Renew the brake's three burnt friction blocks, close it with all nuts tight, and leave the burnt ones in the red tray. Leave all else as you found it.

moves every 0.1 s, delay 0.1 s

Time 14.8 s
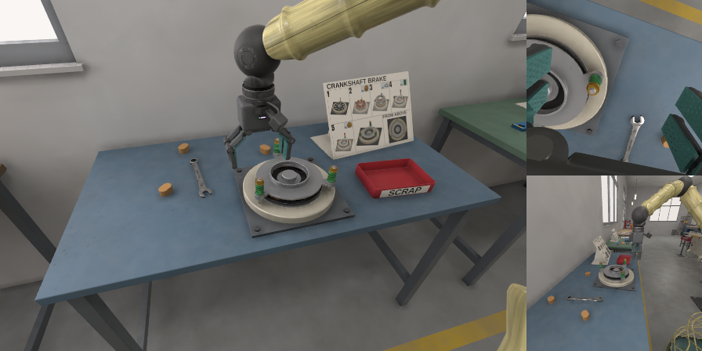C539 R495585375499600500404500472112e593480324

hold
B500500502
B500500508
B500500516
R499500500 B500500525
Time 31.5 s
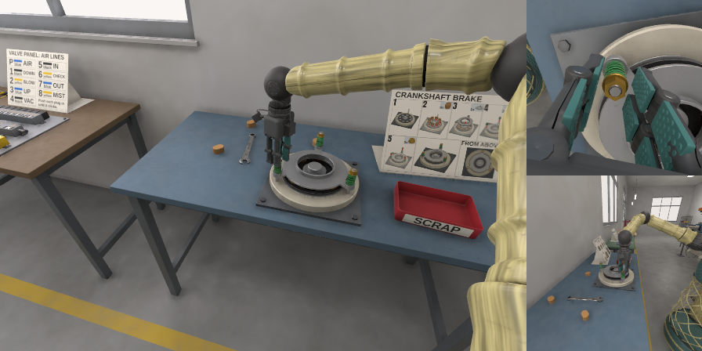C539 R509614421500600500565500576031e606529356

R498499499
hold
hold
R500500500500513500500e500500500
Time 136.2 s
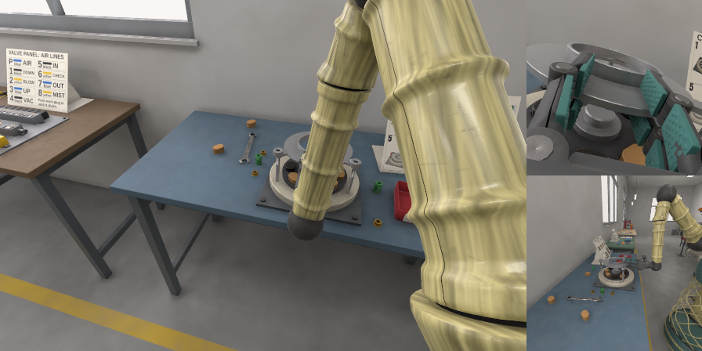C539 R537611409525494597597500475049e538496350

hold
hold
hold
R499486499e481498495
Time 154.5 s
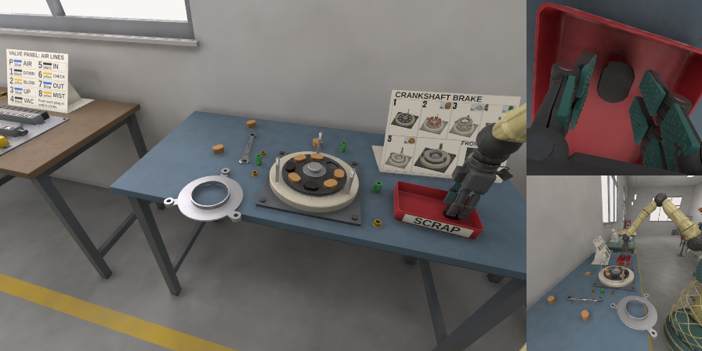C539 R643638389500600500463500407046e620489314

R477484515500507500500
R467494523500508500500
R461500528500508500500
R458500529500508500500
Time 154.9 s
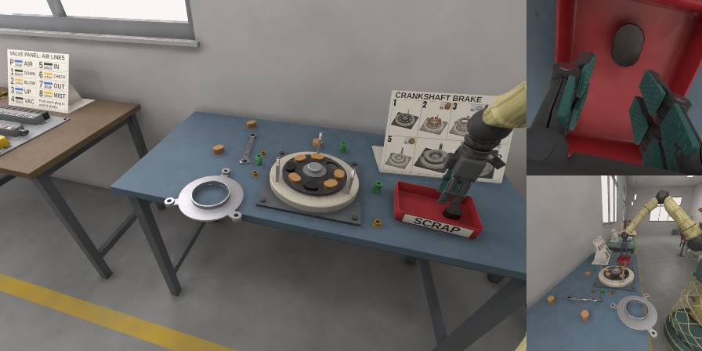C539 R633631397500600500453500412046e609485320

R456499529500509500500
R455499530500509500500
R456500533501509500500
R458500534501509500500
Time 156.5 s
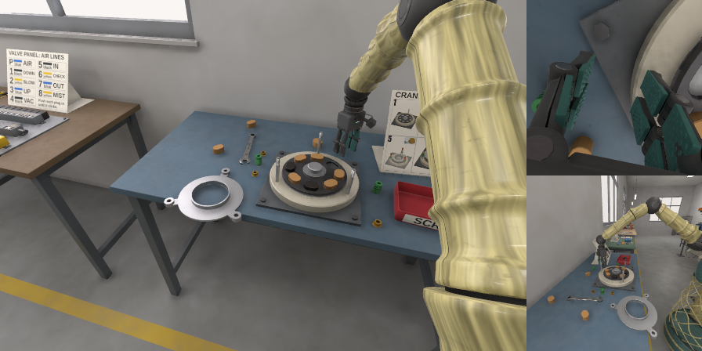C539 R574631462501600499416500446049e561511360

R475500547501509500500e483544522
R475500546501508500500e484550522
R477500544501508500500
R480500539501507500500
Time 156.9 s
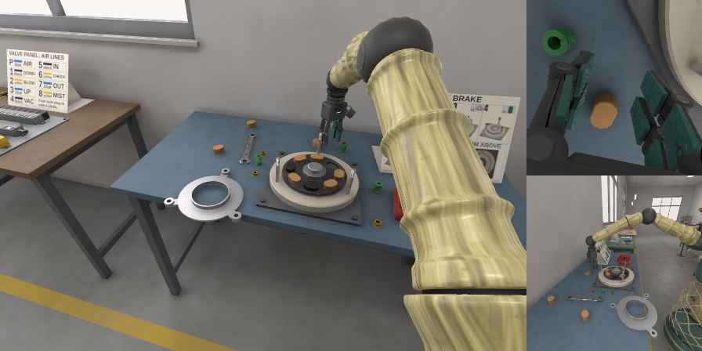C539 R563631482500600499410500457049e553531370

R486502527502505500500
R493503514502503500500
R498500505501502500500
hold
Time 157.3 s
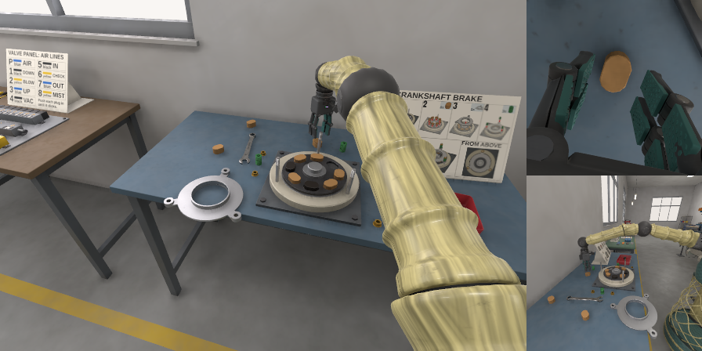C539 R556632494500600500406500465049e550550376

hold
hold
hold
R501499499
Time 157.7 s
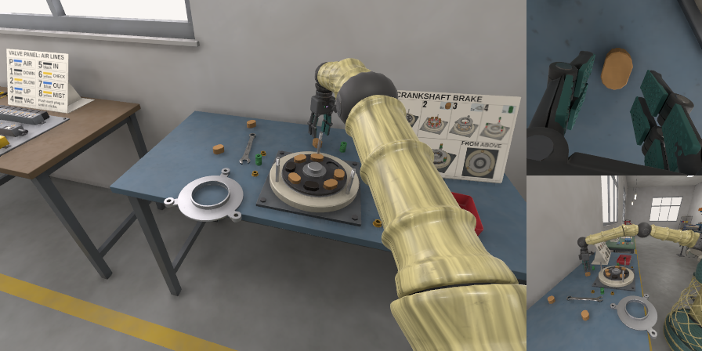C539 R557632494500600500406500465049e550552376

R502499499
hold
hold
hold
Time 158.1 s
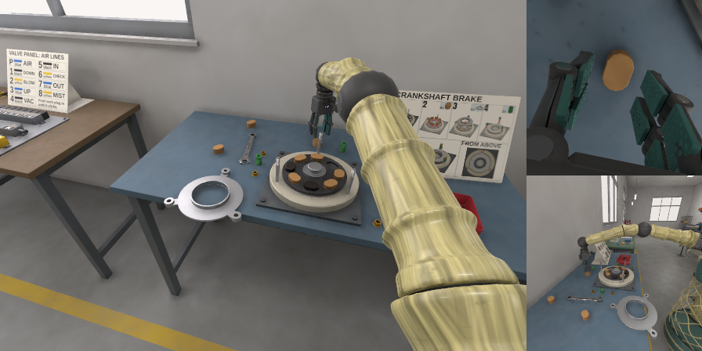C539 R557632494500600500406500465049e550551376

R499506499
R498513499
R497518499
R498518499
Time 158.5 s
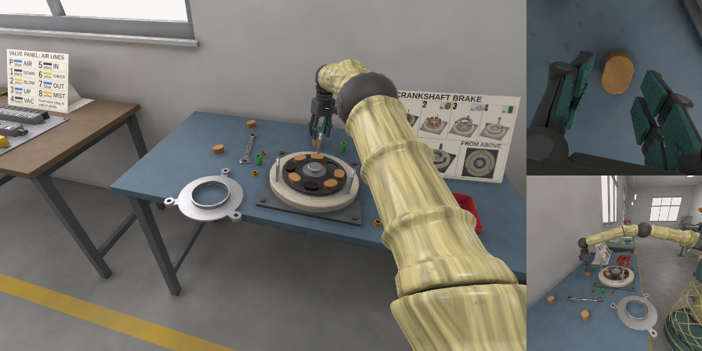C539 R557635494500600500406500465049e550552377

R498516499
R498512499
R499507500
hold
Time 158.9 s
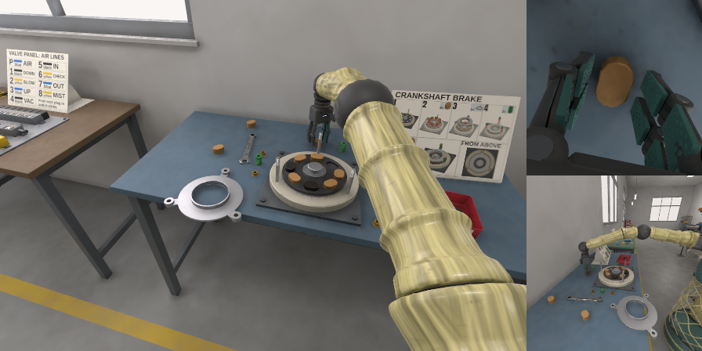C539 R556642494500600500406500465049e550556377

hold
R500498499500500500460
R499499499500500500460
R499499500500500500460
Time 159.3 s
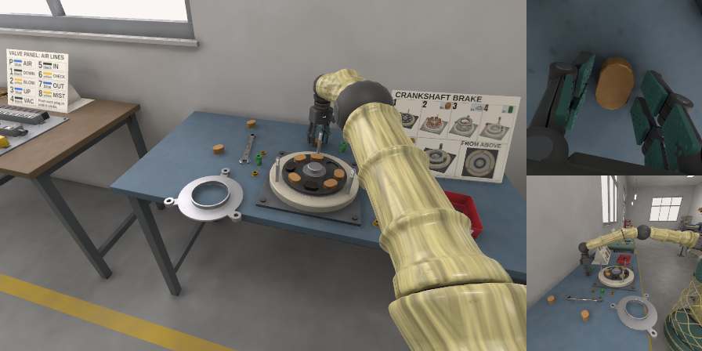C539 R556642494500600500406500465045e550556377

R500499500500500500465
hold
hold
hold
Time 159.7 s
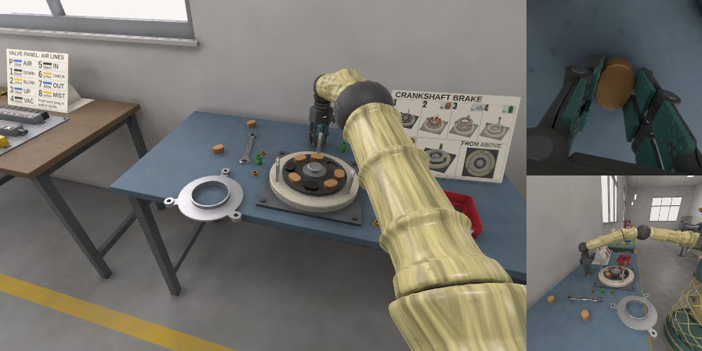C539 R556642494500600500406500465032e550556377

R499492499
R499483499
R499468499500499500500
R499457498500498500500
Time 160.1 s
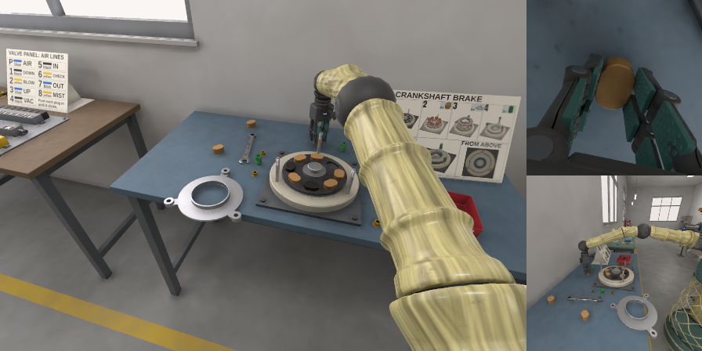C539 R556638494500600500406500465032e550554377

R500449495500498500500
R500449489500497500500
R501453480500497500500
R501458471499497500500
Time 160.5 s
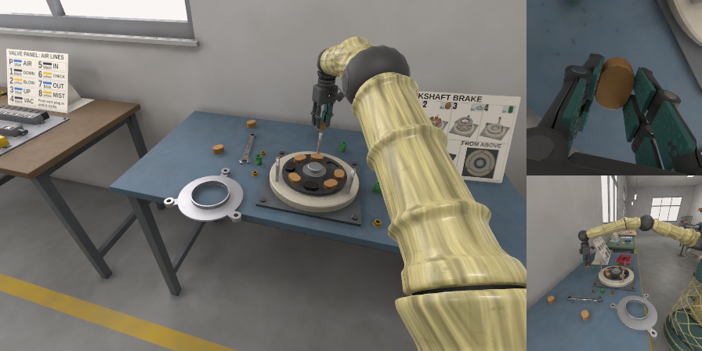C539 R556617491500600501408500461032e550539373

R502466462499497500500
R503476455499497500500e497438468
R503486450499497500500e498443467
R503493449
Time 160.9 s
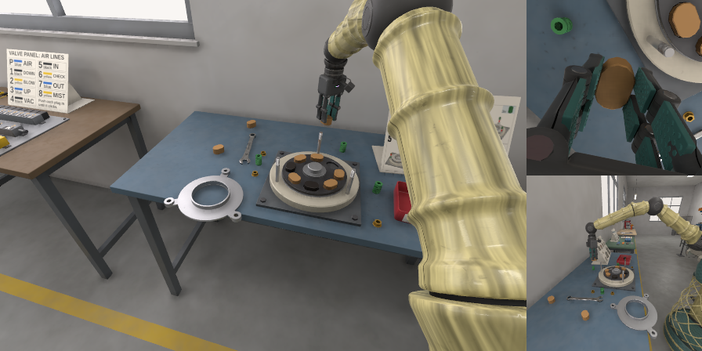C539 R557605474500600501409500458032e550512362

R504497448499498500500
R504500448499498500500
R504507450499498500500
R502516456499497500500
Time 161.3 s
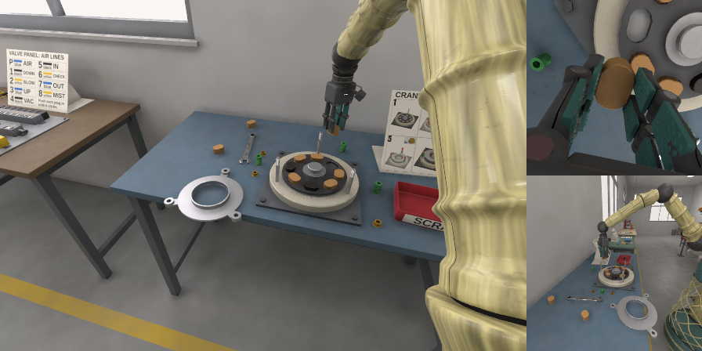C539 R559604452500600501411500455032e551492347

R501529470499497500500
R500537482499497500500
R500533493
R501522497
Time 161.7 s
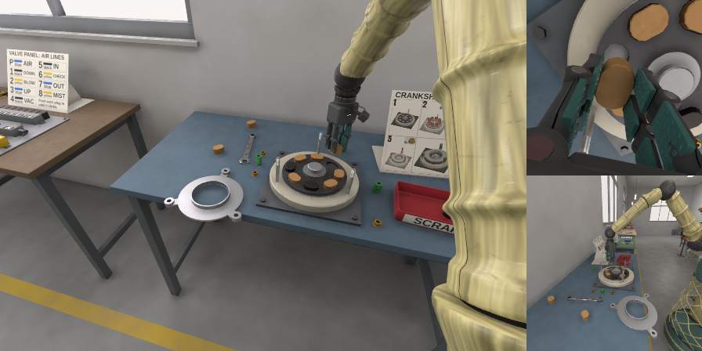C539 R560617440500600500413500451032e553487343

R501509499
R500501499
R498499500
hold
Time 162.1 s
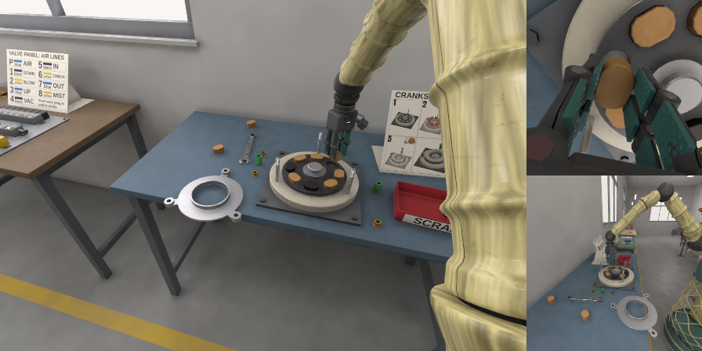C539 R560621440500600500413500451032e553490345

hold
R500499499
R500503499
R500509500
R500515500
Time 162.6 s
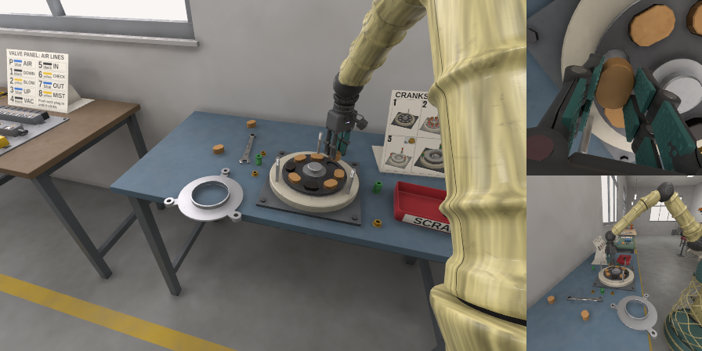C539 R560622440500600500413500451032e553490346

R500517501
R499516500
R499512500
R499510499
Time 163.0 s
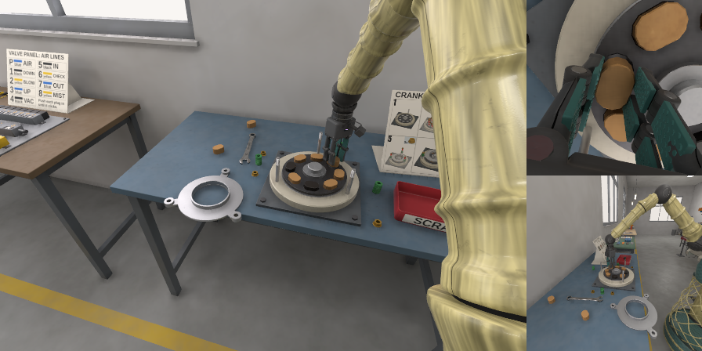C539 R560629440500600500413500451032e553494349

R499509500
R500507500
hold
hold
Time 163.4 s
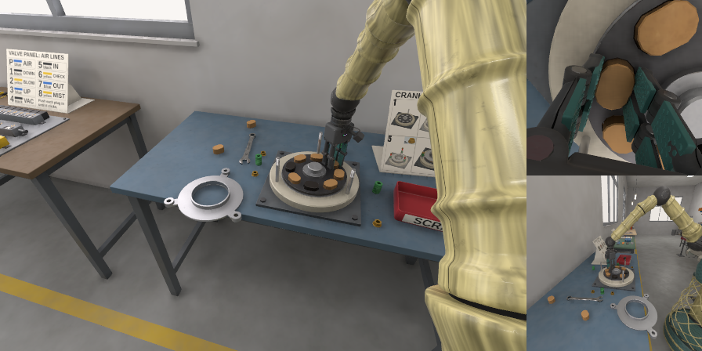C539 R560632440500600500413500451032e553496350

R499501499500499500510
hold
R500500500500500500500
hold
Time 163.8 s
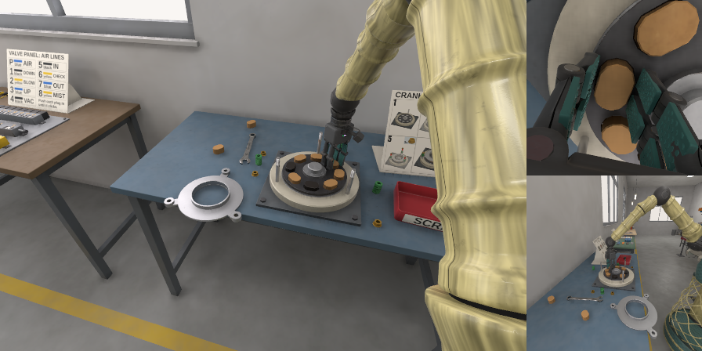C539 R560633440500600500413500450042e554496350

R500496500
R499489500
R497480499500501500500
R494471499500503500500e489486488
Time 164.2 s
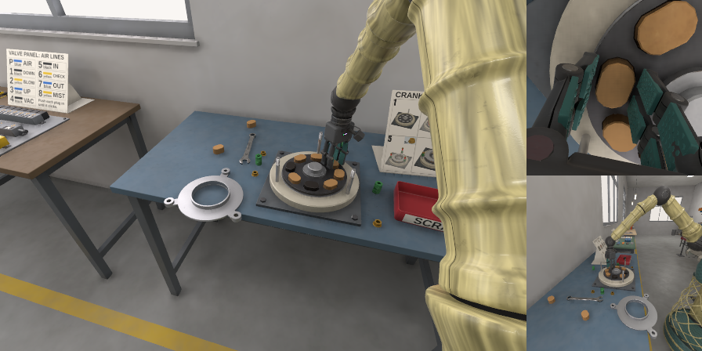C539 R560631440500600500413500451042e553495349

R486473497500509500506e480486488
R472482496500517499500e469490490
R460493495500523499500e458495493
R453498494500527500500e450499494
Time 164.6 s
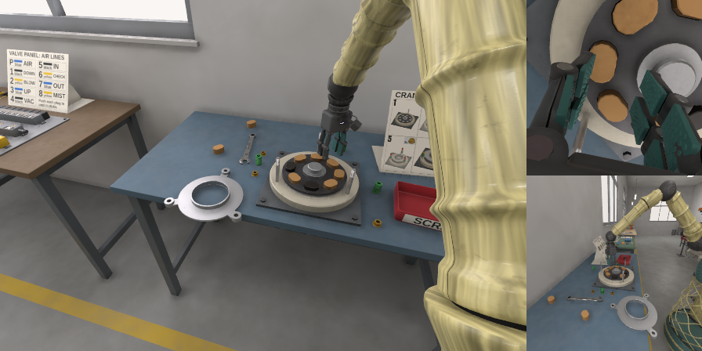C539 R553621439500600500407500463048e546489345

R450499493500529500500
R450499493500529500500
R455503494500526500500
R464510495500521500500
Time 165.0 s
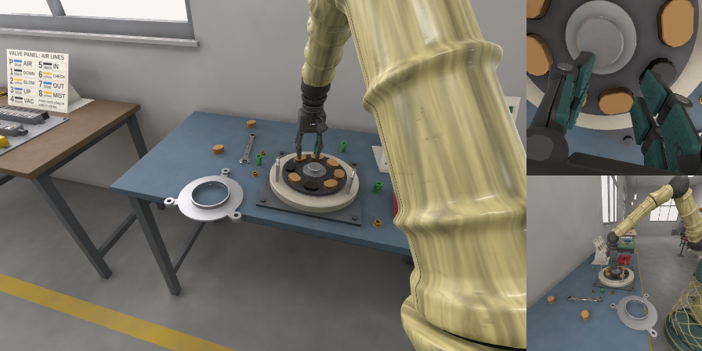C539 R533620437500600500400500504048e524490342

R476517497500513501500
R488522499500506501500
R497521500500502500500
R500517500
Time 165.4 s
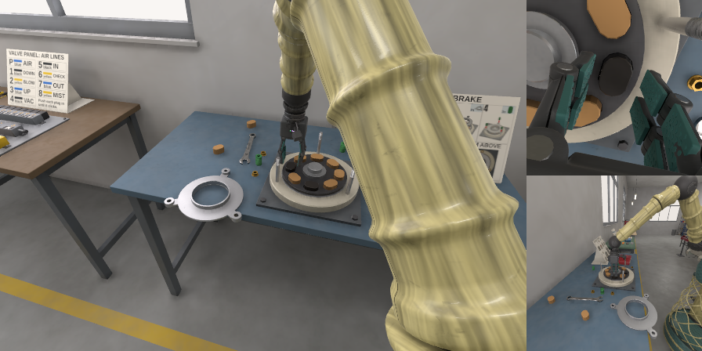C539 R522627435500600500403500526048e513494342

R499510499
R500504499
R500500500500500500460
R500499500500500500460
